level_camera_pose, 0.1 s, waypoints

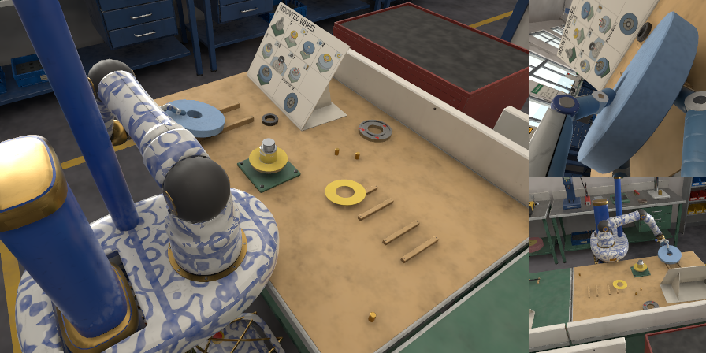R -263 683 972, 84 9 53, -8 100 -5, 44, tips 0 -11 145, 32 26 146, -28 25 145. Base. Camera 759, 0 70 72, 100 0 0
R434671493584509553492600495044t500500500i500500500m500500500 B500500500

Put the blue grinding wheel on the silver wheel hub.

R447659483588504547497600497028t500526483i478476490m521474489
